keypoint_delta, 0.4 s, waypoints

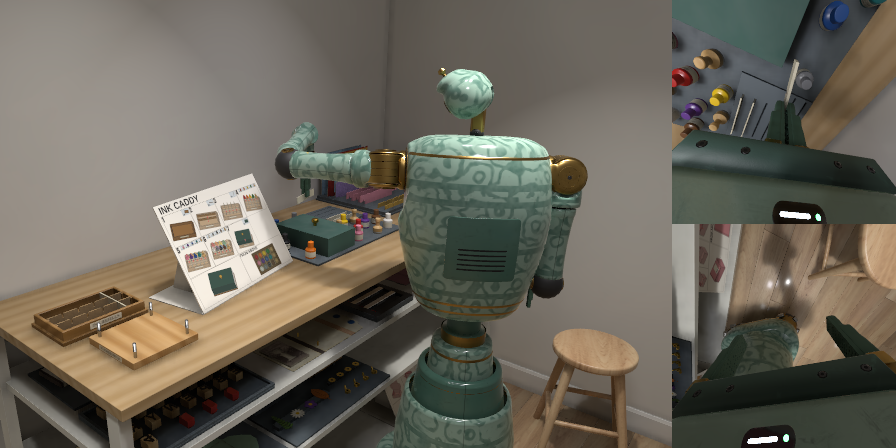R 616 917 1883, 0 100 0, 100 0 -6, 110. L -96 598 2081, 1 100 4, -89 -1 45, 2. Base. Camera 1573, 1 32 95, 100 -2 0

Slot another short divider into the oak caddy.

L399448409501499497496499508 B500500500
